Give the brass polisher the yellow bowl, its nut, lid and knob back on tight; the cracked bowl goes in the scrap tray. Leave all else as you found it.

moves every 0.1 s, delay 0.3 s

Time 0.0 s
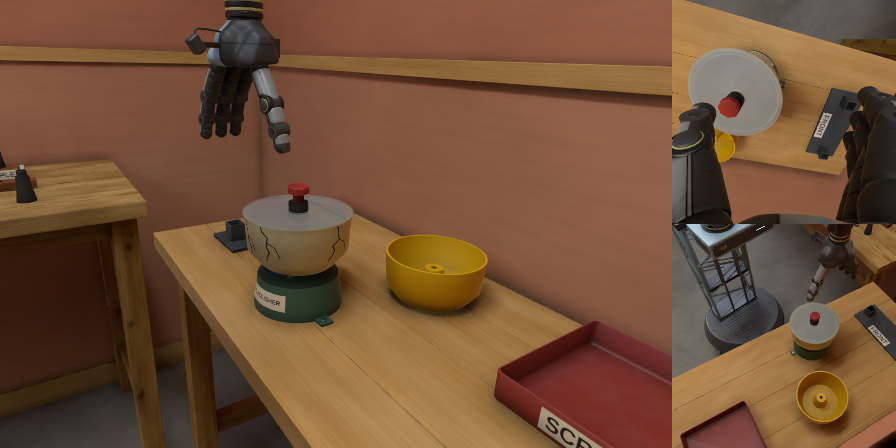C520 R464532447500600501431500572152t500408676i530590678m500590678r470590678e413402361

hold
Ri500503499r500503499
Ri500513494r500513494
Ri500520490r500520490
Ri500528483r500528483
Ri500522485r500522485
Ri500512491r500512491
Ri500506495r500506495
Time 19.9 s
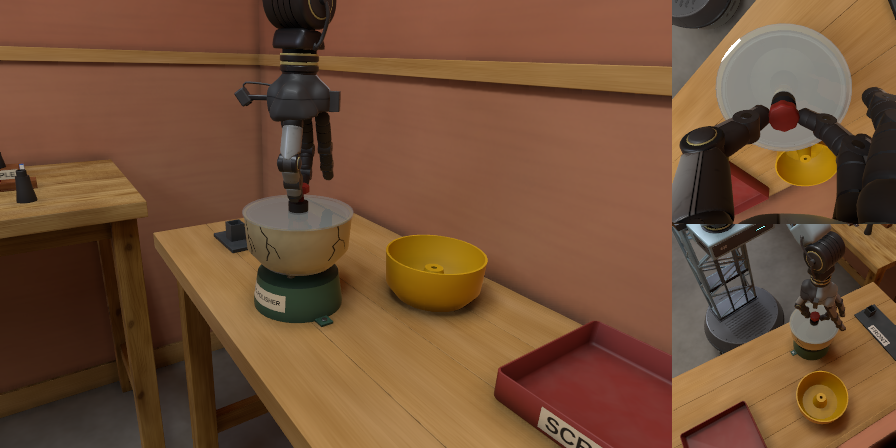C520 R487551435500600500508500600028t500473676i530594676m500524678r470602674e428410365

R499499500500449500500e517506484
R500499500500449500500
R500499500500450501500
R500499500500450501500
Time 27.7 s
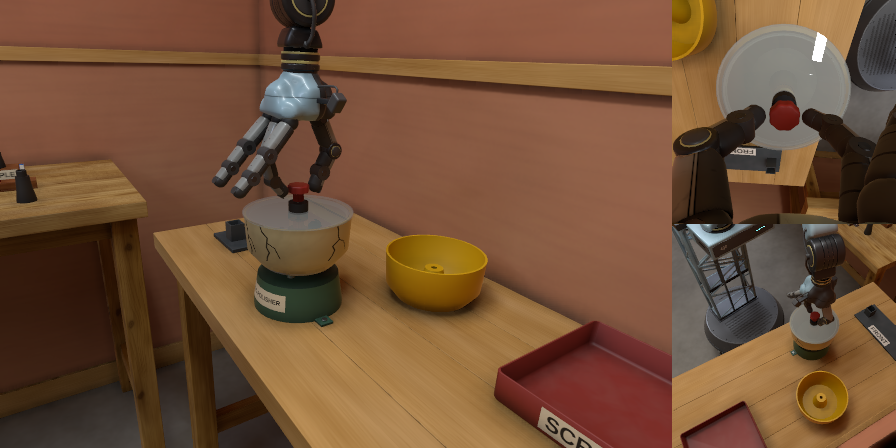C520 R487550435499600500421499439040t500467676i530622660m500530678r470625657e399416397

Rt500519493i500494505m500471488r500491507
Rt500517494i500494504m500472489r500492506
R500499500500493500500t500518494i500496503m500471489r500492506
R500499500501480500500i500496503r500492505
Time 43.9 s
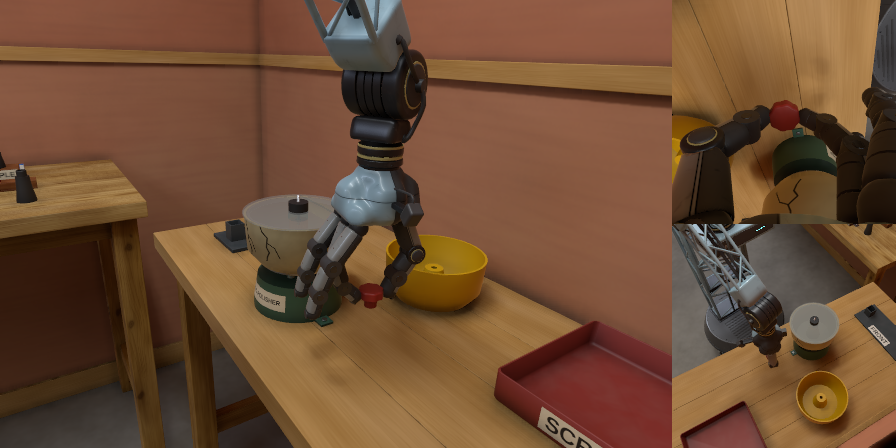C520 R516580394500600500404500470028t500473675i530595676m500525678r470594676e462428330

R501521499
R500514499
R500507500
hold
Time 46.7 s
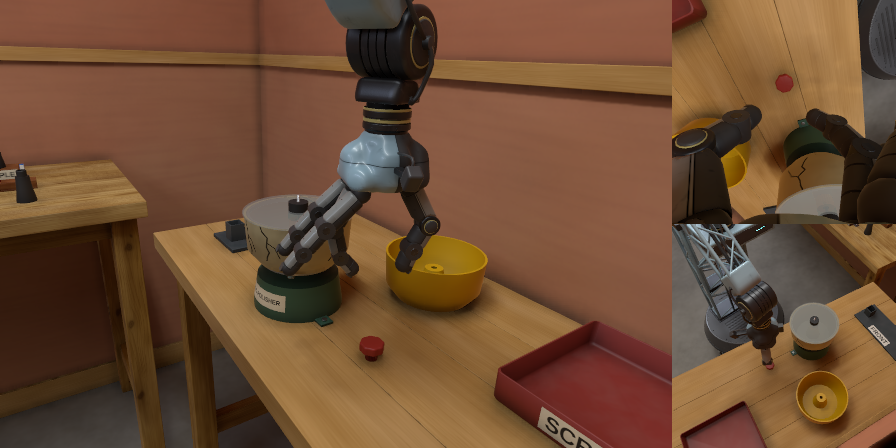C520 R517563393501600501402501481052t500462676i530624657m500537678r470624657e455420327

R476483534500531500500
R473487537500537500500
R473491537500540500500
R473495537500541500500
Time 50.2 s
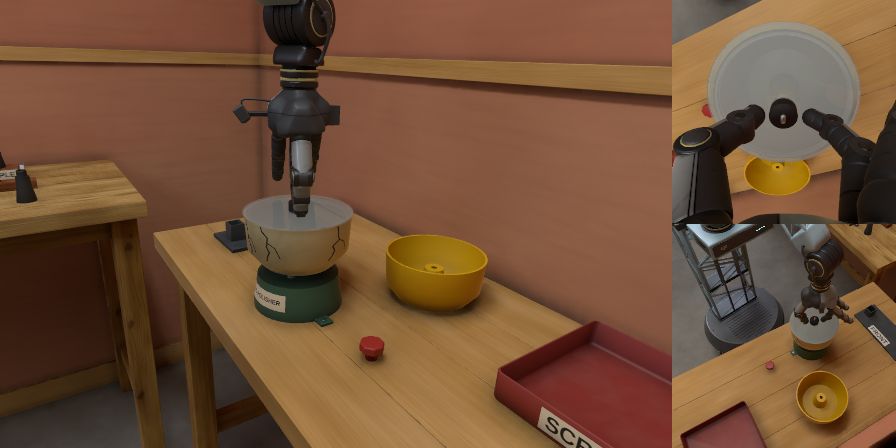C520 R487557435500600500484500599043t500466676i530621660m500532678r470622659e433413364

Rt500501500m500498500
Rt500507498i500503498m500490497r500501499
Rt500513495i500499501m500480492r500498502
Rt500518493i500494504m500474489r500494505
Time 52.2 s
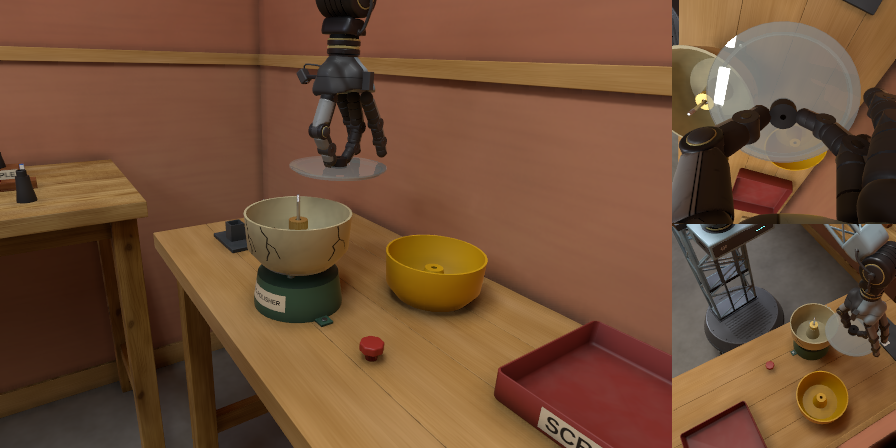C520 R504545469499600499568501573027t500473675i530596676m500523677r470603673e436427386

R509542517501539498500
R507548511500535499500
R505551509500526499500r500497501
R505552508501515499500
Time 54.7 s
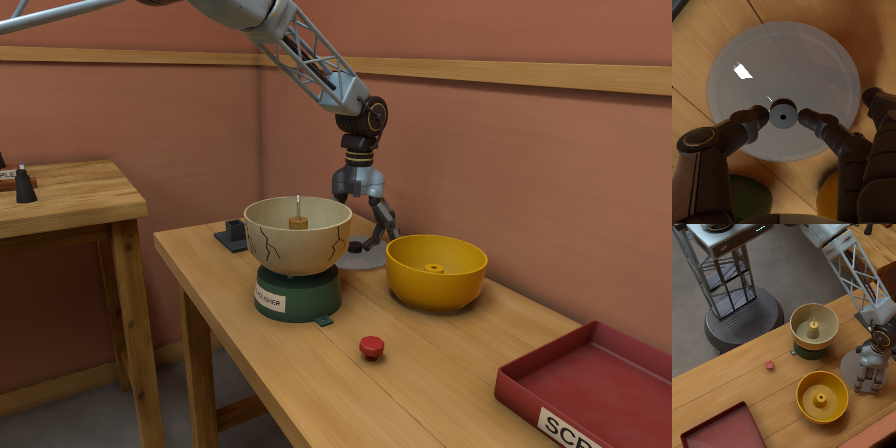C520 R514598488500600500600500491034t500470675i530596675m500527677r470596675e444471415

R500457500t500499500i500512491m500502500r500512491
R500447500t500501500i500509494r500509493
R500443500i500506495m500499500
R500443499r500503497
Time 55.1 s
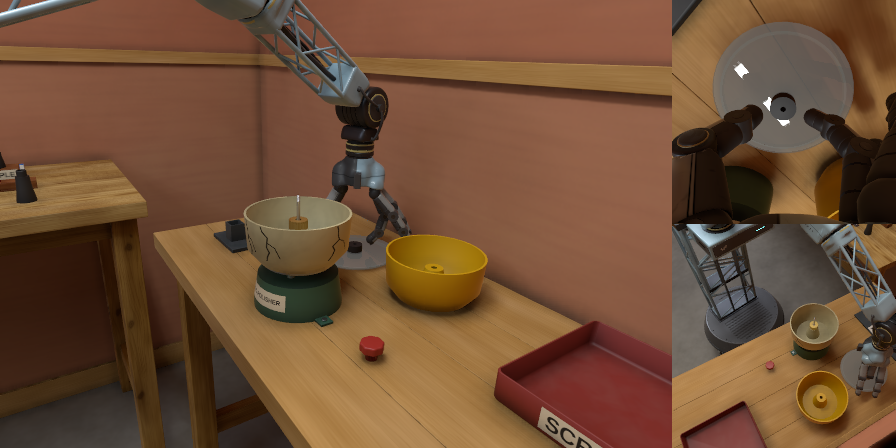C520 R514591488500600500600500491048t500463676i530616663m500534678r470616664e444468414

R499446499
R499450498500502501500i500501499
R497459494500509501500
R495469488499518500500
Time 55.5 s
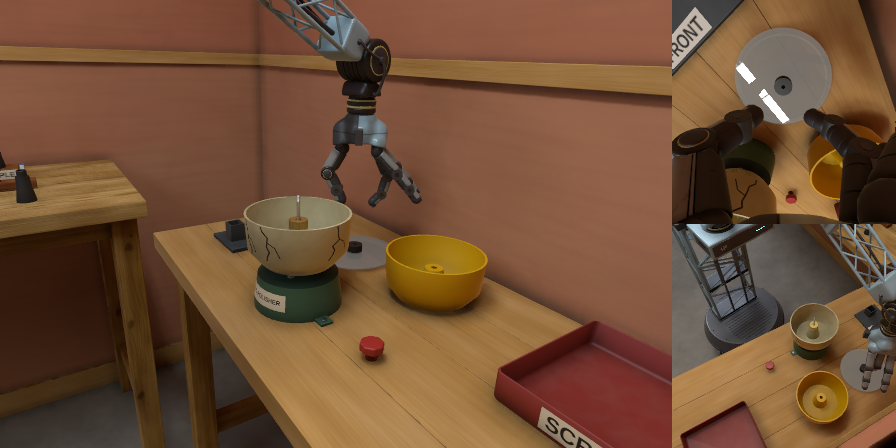C520 R514568488501600500600499491046t500464676i530624658m500534678r470623658e440456411

R489477479499530500500
R484482472500540500500
R482485466500545500500
R482486464500547500500
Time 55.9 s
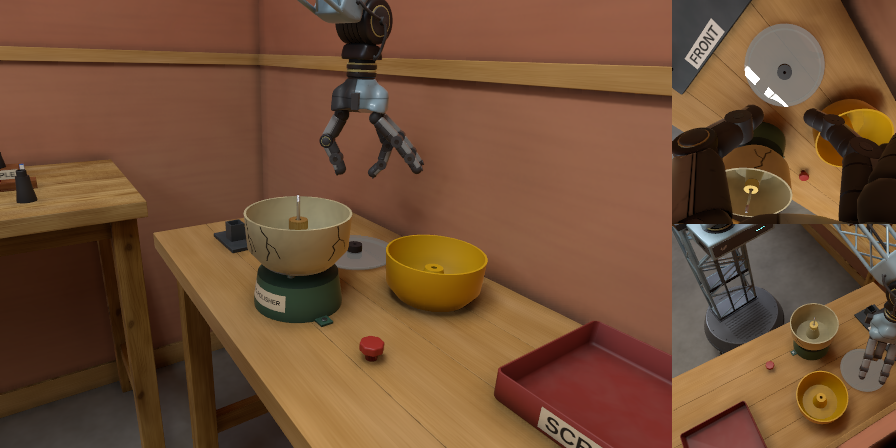C520 R513553484501600500597499474046t500464676i530624657m500534678r470624657e436447407

R481489464499547501500
R481491464499547501500
R481494463499547500500
R481496463499547500500
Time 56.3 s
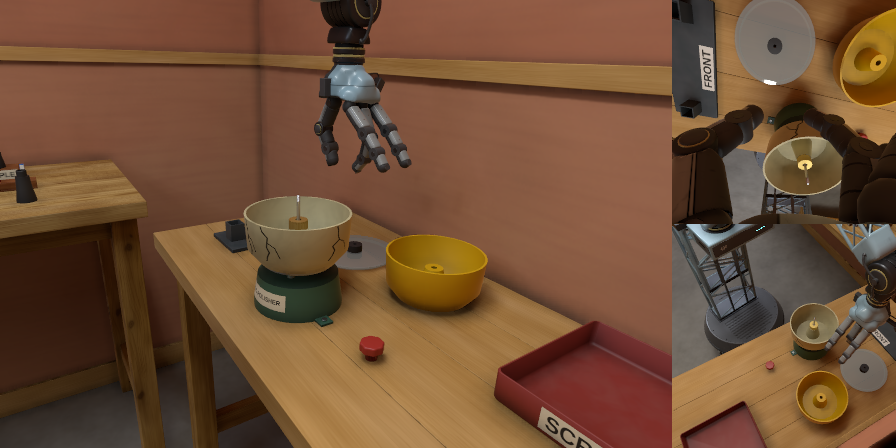C520 R505547471501600501562500422046t500464676i530624657m500534678r470624657e425433402

R480498463499547500500
R481499463499546500500
R481501463499546501500
R481502464499546501500e479487493
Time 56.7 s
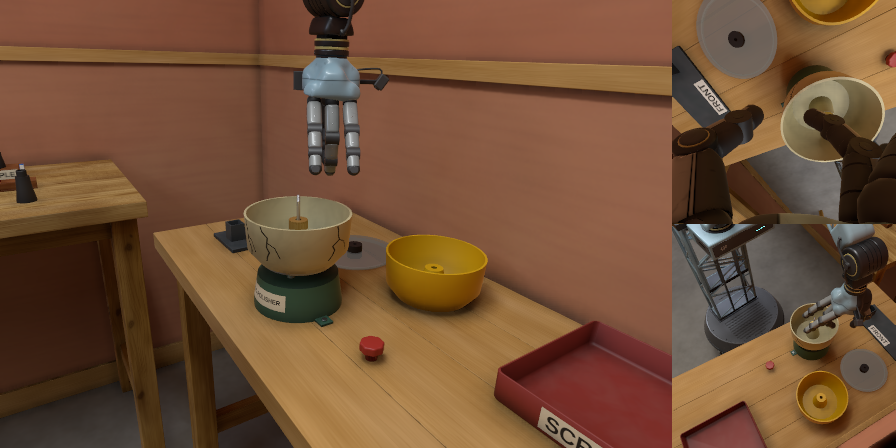C520 R498545456500600501500501400046t500464676i530624657m500534678r470624657e414423398

R483509467499541500500
R486517473499534500500
R491529483499521500500
R496537491499510501500
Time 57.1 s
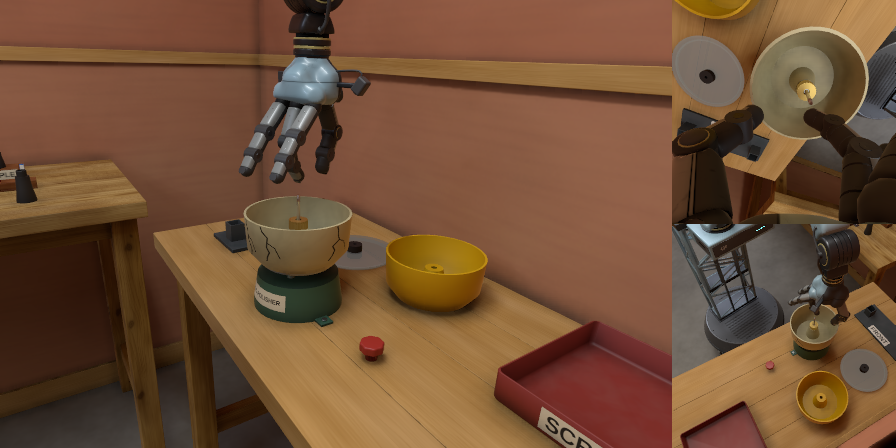C520 R490545442500600501440501420046t500464676i530624657m500534678r470624657e403416395

R499537497499503501500
R500531499
R500522500
R500514500
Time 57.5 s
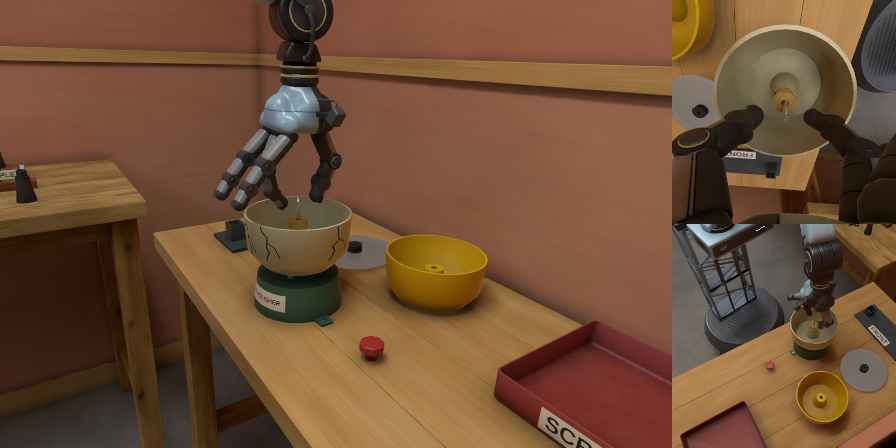C520 R487557435500600501421500439046t500464676i530624657m500534678r470624657e401417397

R500506500
hold
hold
Rt500511500i500502498m500488500r500502499
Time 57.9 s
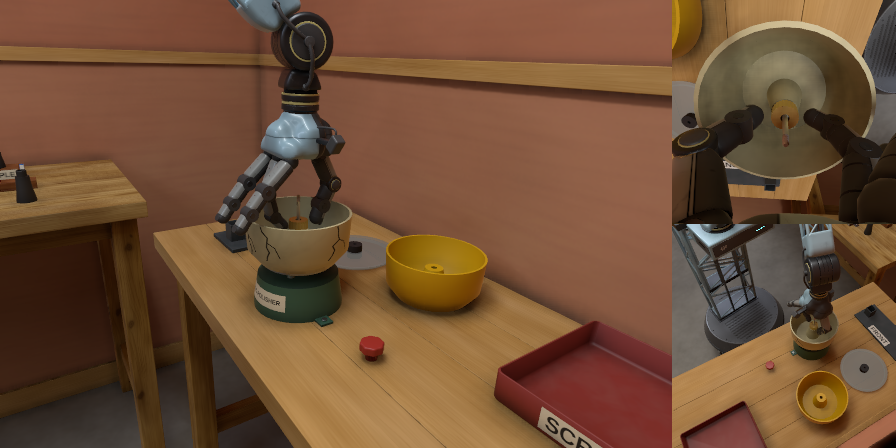C520 R487566435500600500420500439046t500464676i530624657m500534678r470624657e405421401

hold
Rm500488500
Rm500490499
Rt500504500m500487498
Rt500505500m500486498
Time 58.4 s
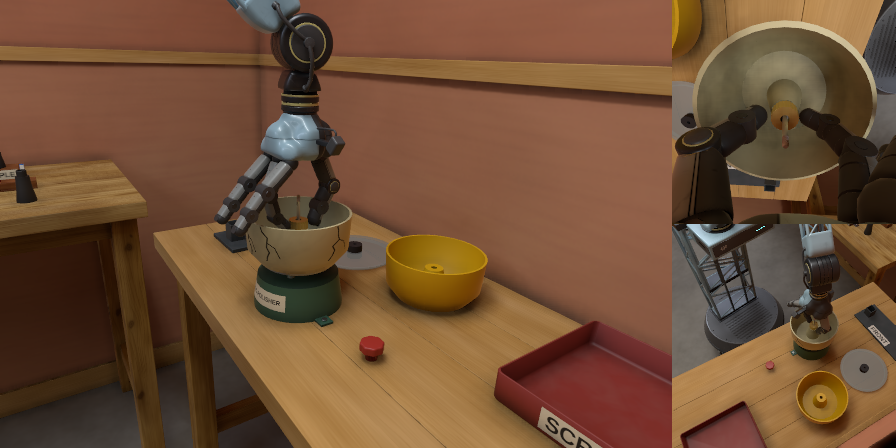C520 R487566435500600500421500439032t500471676i530625656m500526678r470626655e405421402

Rt500507500m500484497
Rt500509499m500482495
Rt500511497m500481493
Rt500512495
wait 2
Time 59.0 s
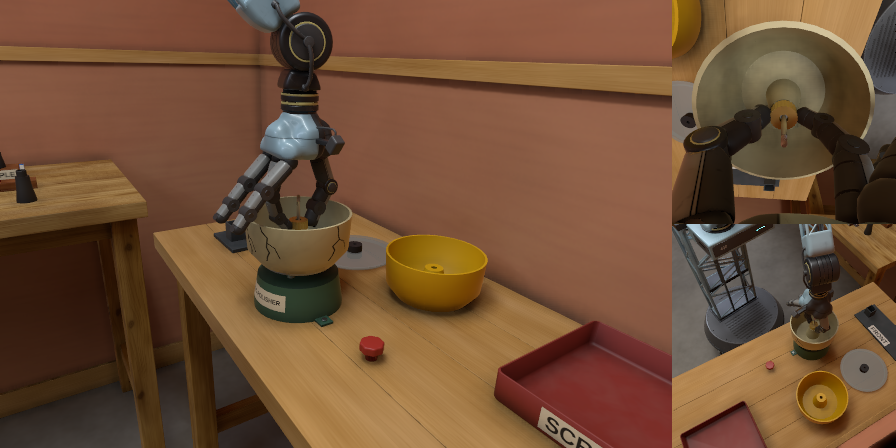C520 R486565435500600500421500439026t500474677i530626655m500523680r470626655e405421401

hold
R500501501500494500500
R500501501500486500500
R500501500500476500500
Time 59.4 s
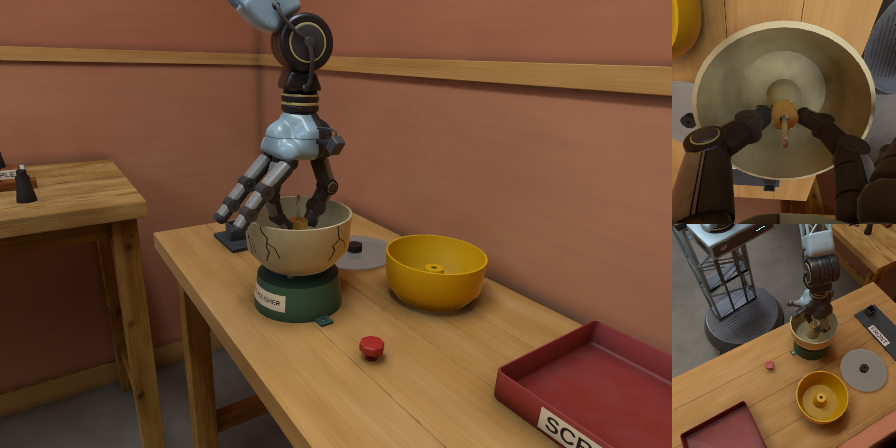C520 R487565435500600500421500439026t500474676i530626655m500524680r470626655e405421402

R500500500501468499500
R500500500501459500500
R500500500501453500500
R501501501500451500500
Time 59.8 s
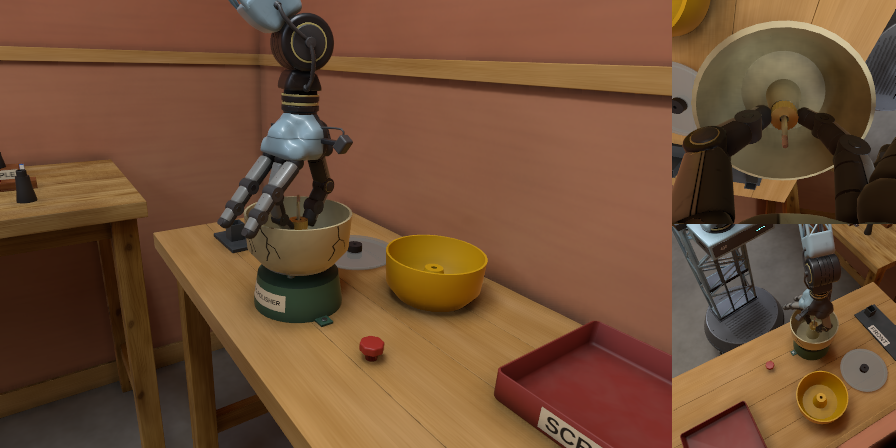C520 R487566435499600500437499422026t500475676i530626655m500524680r470626655e406421400

R500500501501451500500
R500500501501451500500
R500500500501450500500
R500500500501450500500
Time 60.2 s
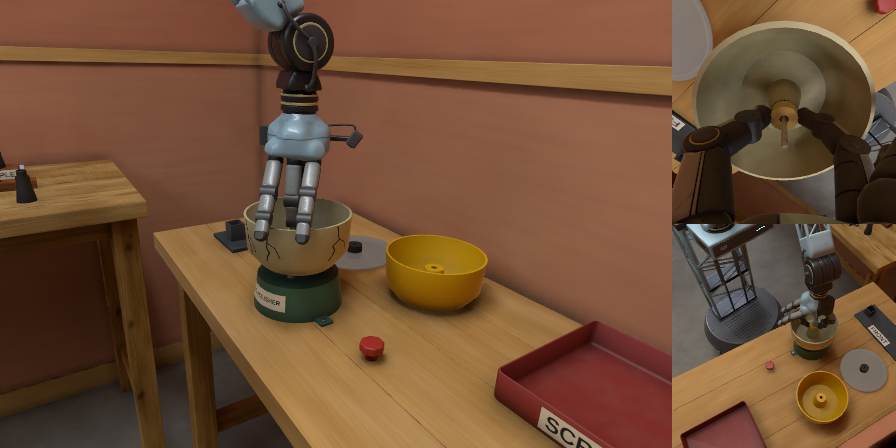C520 R487566435500600499497499400026t500475676i530626655m500524680r470626655e411418394

R500500500500451501500
R500500500500451501500e518497482
R500500501501451501500
R501500500501451501500
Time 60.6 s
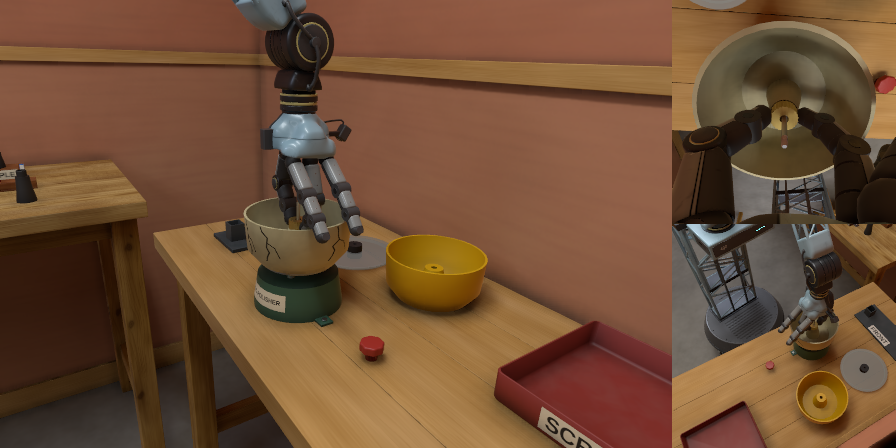C520 R487565435500600500562500422026t500475676i530626655m500524680r470626655e417416388

R500500500501451501500
R500500500501451501500
R500500500501451501500t500502500m500492497
R500500500500451500500t500503500m500488496
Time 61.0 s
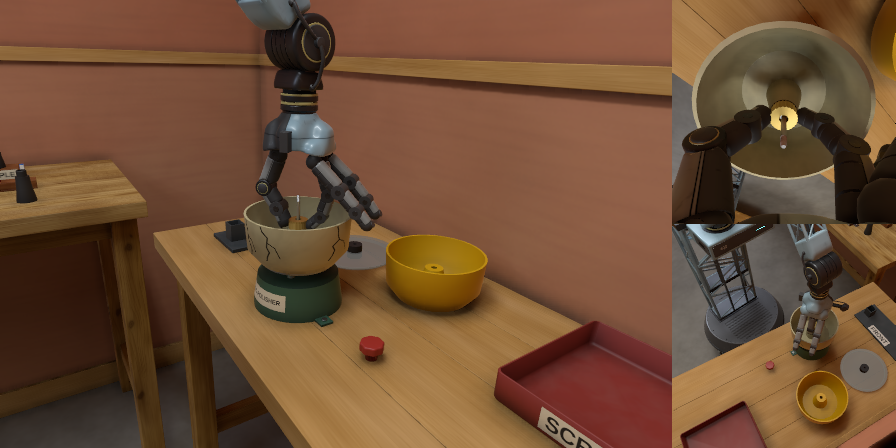C520 R487565435500600499598500479026t500474676i530626655m500523680r470626655e424415381

R500500500500451500500t500505499m500485494
R500500500500450501500t500508498m500482493
R500500499500450501500t500510497m500481493
R500500499500451501500t500512496m500481493
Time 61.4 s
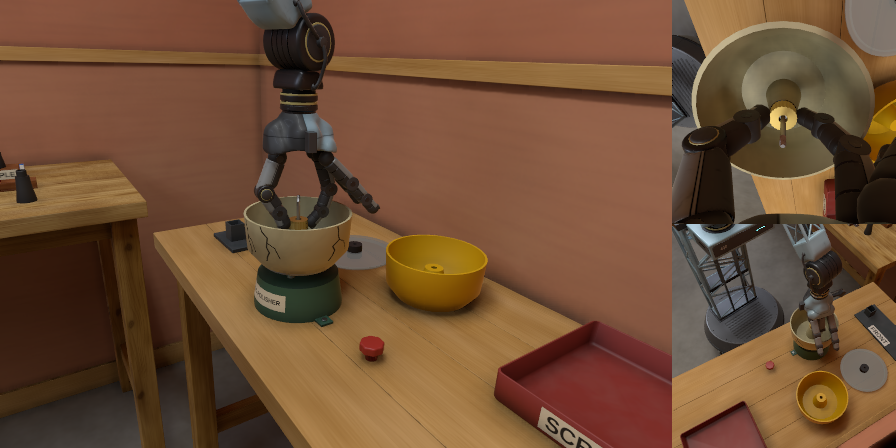C520 R487565435501600500588499547027t500473677i530626655m500523679r470626655e429415375

R500500499500451501500
R500500499500451501500
R500500500501451501500e518505481
R501500500501451500500
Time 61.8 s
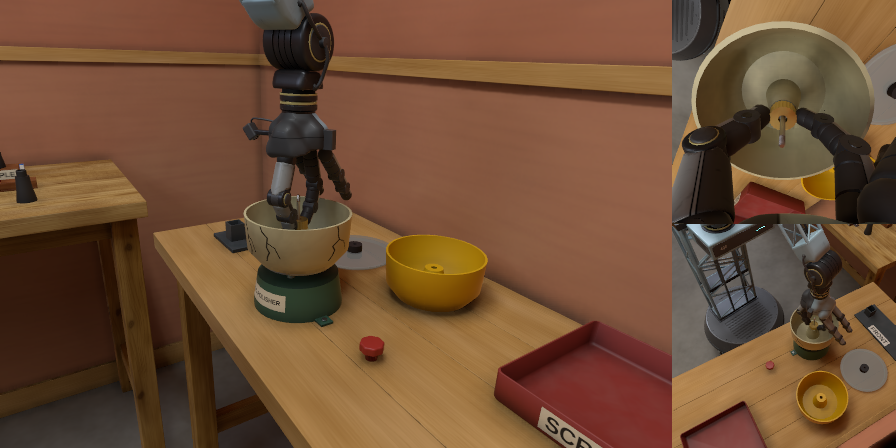C520 R487565435500600500537500593026t500473677i530626655m500522679r470626655e435416369

R501500500500451500500t500503499m500495499
R501500500500451500500t500504499m500492499
R501500500500451501500t500506498m500489497
R501500499500451501500t500509498m500485496
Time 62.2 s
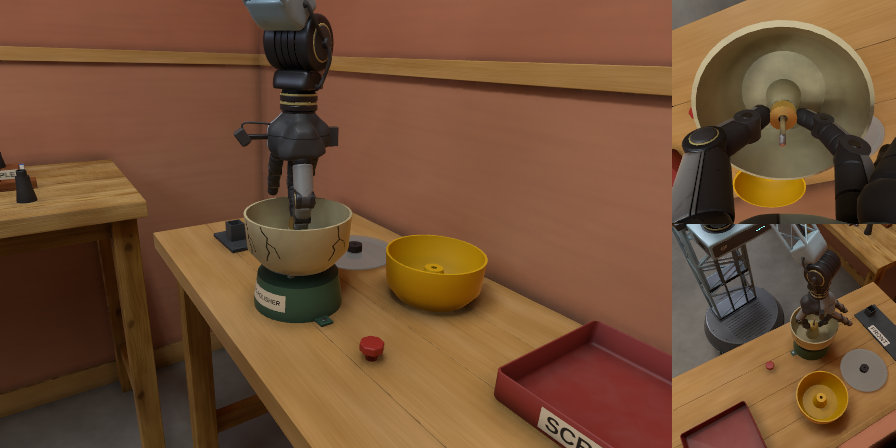C520 R486565435500600500469500595026t500473676i530626655m500522679r470626655e442418362

R500500499500450500500t500511497m500482494e520511482
R500500500500450500500t500512496m500481493
R501501500500451500500
R501501500500451500500
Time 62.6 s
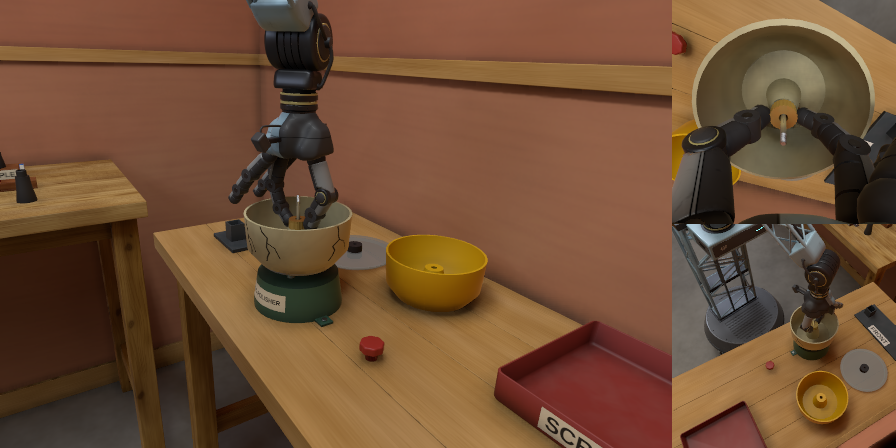C520 R486565435500600500415500553026t500474676i530626655m500523680r470626655e449421355

R501500500500451500500t500501500m500494498
R501500500500451501500t500502500m500490497
R501500500500452501500t500503499m500486495
R501501500500456500500t500505499m500482494
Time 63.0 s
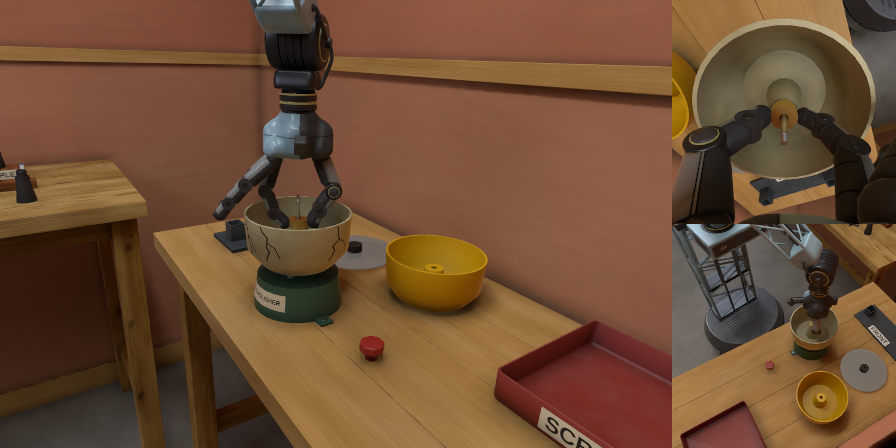C520 R486565435500600500401500486025t500474676i530626655m500523679r470626655e456425348

R501500500500463500500t500506498m500481493
R501500500500478500500t500507498
hold
R501500501
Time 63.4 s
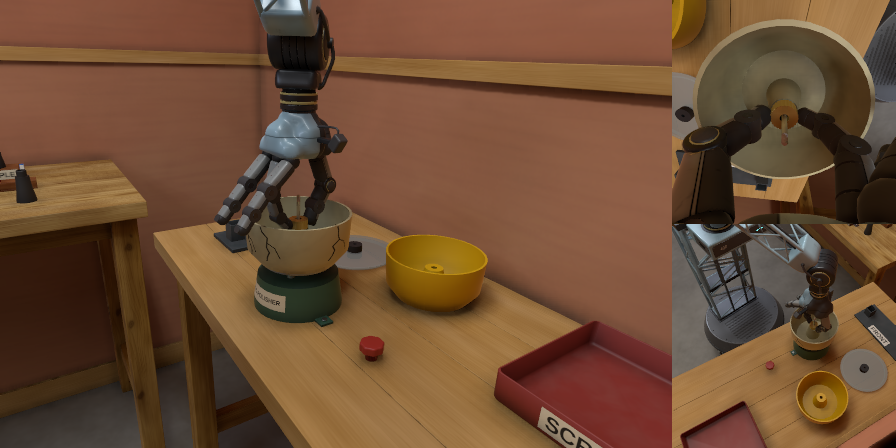C520 R486565435500600500430500429026t500474676i530626655m500523679r470626655e463431342

hold
hold
Rt500501500m500497500
R501500501500503500500t500499500m500499500
R501500500500507500500m500500499
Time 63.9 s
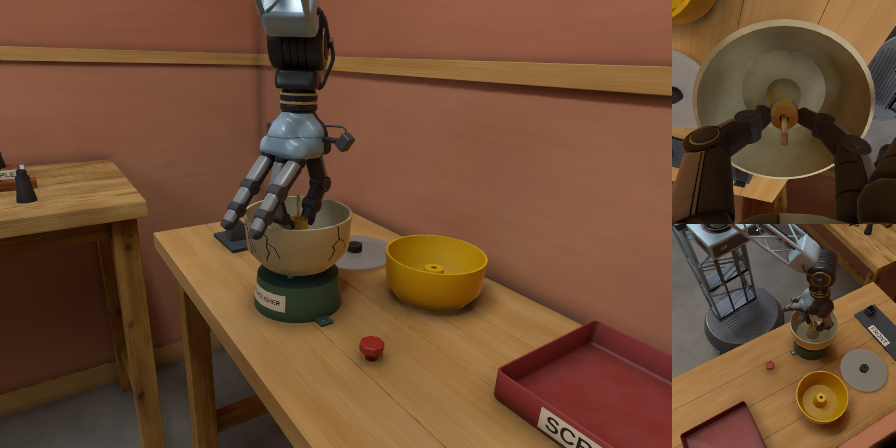C520 R486565435500600500440500420026t500474676i530626655m500523679r470626655e465433340

R501501500500512500500t500499500m500500499
R500501500500521499500t500499500e494494506
R500500500500531499500t500498500m500500499
R499500501500540500500t500495500m500504500
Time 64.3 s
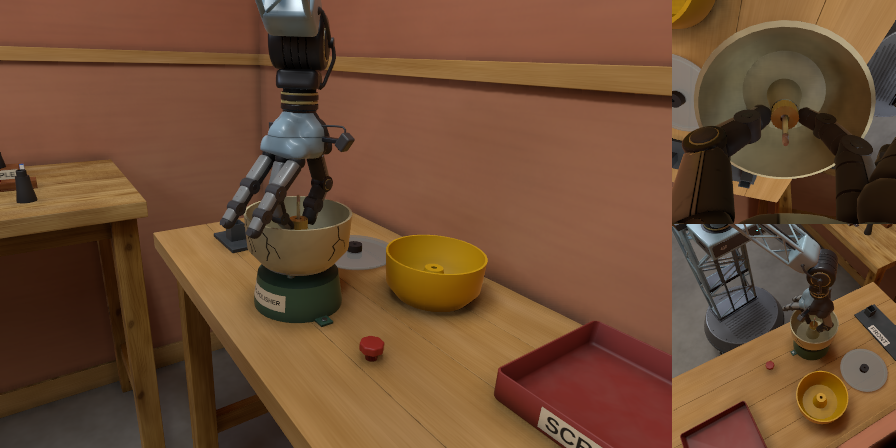C520 R487565435499600500435500424029t500473676i530626655m500526680r470626655e465433341

R500500500500546500500t500492500i500499501m500507499r500499501
R500500500500549500500m500507499
R500499499500550499500t500496499m500504499
R500499500500550499500i500499501r500499501
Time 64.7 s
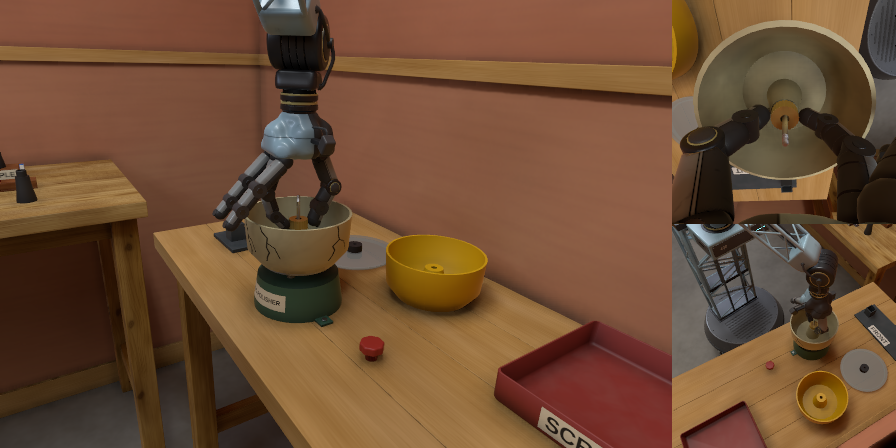C520 R487565435500600500408500461034t500470677i530626655m500528679r470626655e461429344

R499500500500549500500m500499500
R499500500500549500500m500499500
R500500500500549500500
R500499500499550500500
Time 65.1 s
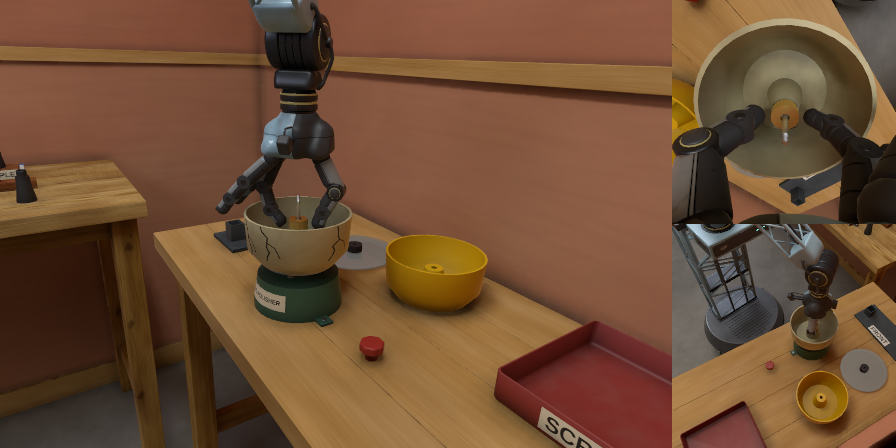C520 R487565435500600501405500530045t500465676i530625656m500533678r470625656e453423351

R500500499499550500500
R500499500500549500500e485494514
R500500500500549499500
R500500499500549499500
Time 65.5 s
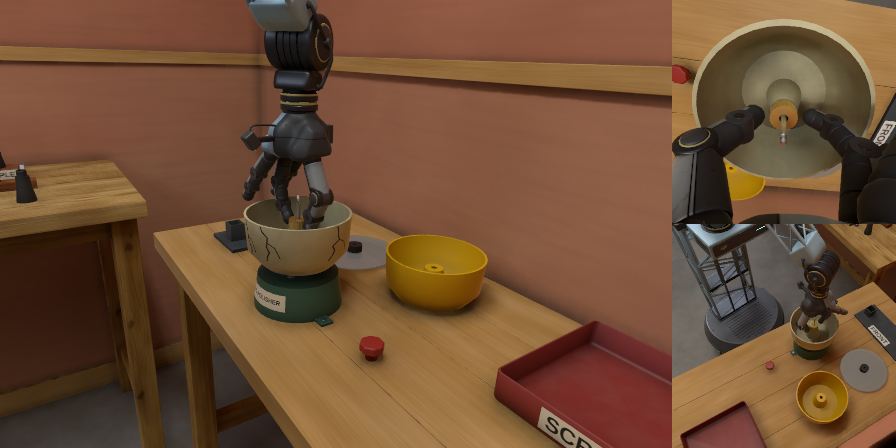C520 R487565435500600500446500584044t500465676i530625657m500533678r470625657e446419358

R500500500500549500500
R499499500500549500500
R500500500499549500500
R499500500499549500500
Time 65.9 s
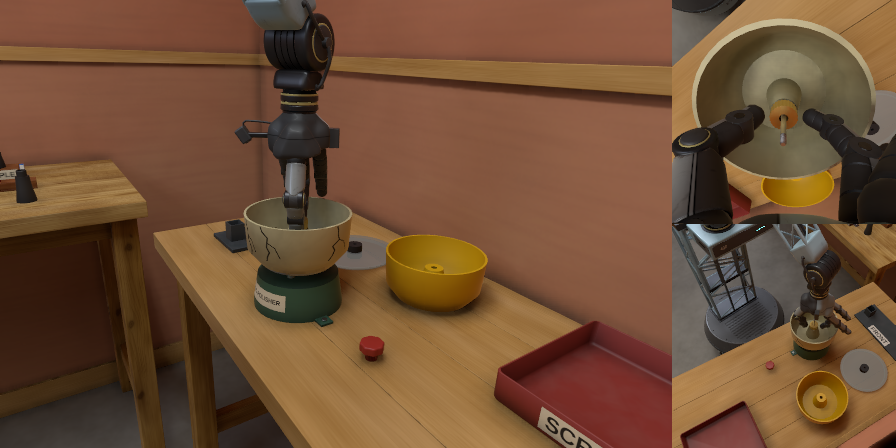C520 R487565435500600500513500599044t500465676i530625657m500533678r470625657e440417364

R500500500500549499500
R501499500500550499500
R500499500500550499500
R499500500500549500500e487500513
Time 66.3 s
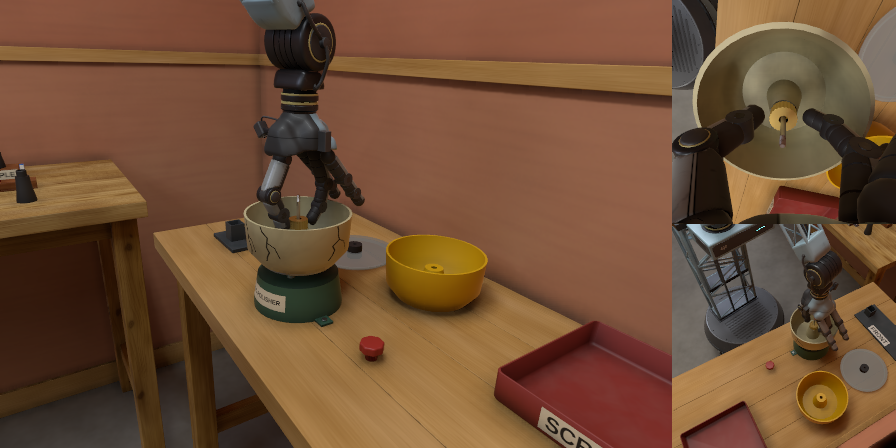C520 R487565435500600500574501568044t500465676i530625657m500533678r470625657e434416371

R499500500500549500500
R500500500499549500500
R500500501499549500500
R500500500499549499500
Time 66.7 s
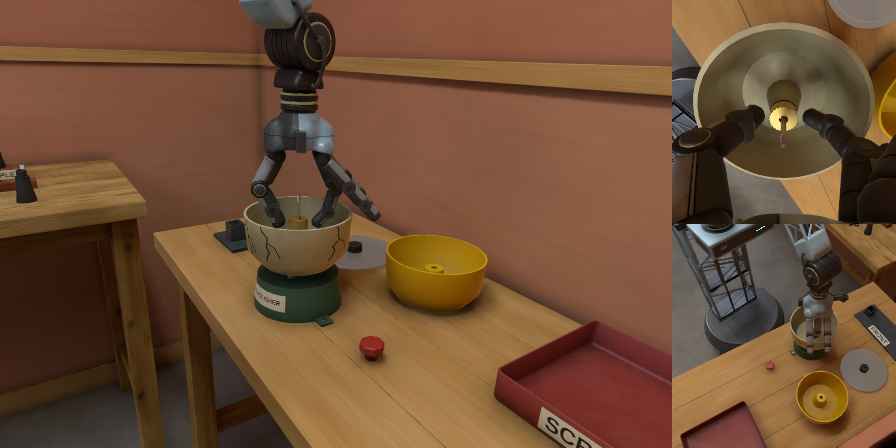C520 R487565435500600500600500504044t500465676i530625657m500533678r470625657e427415377

R501500499500549499500
R500500500500549499500
R500500500500549500500
R500500500499549500500
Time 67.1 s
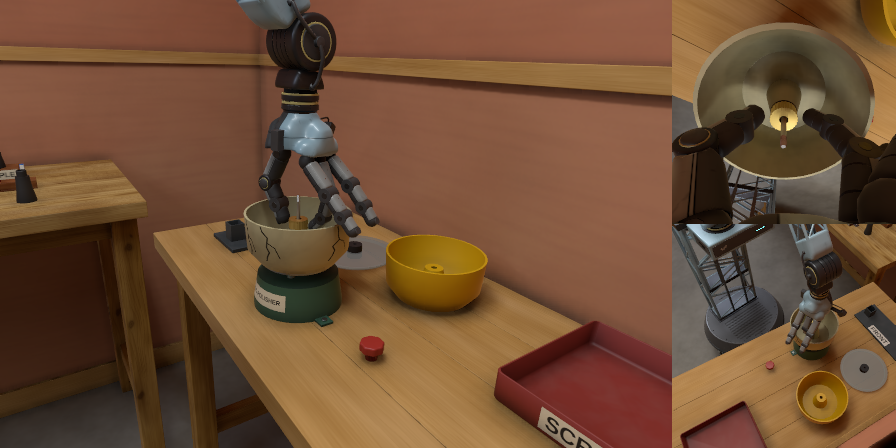C520 R487565435500600500579500439044t500465676i530625657m500533678r470625657e421416383

R500500500499550500500
R500500500499550500500e486504515
R500500500500549499500
R500500499500549499500
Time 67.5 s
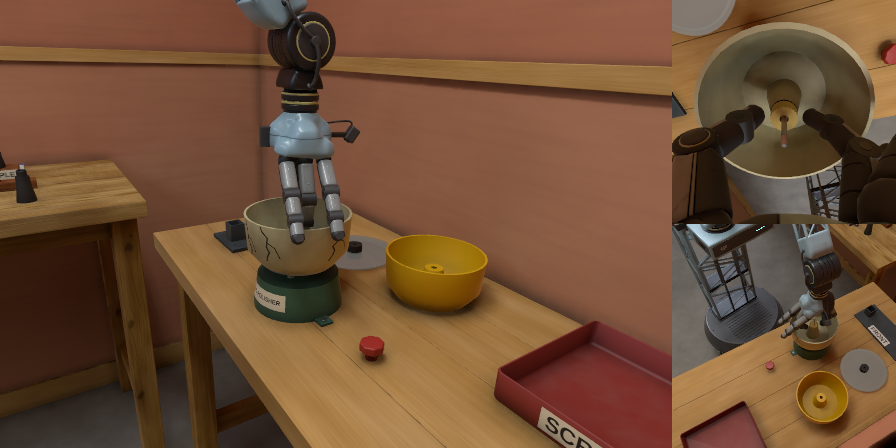C520 R487565435500600500521500402044t500465676i530625657m500533678r470625657e415417389

R499500500500548500500
R500500500499544500500
R501500500499536500500
R500500500500522500500
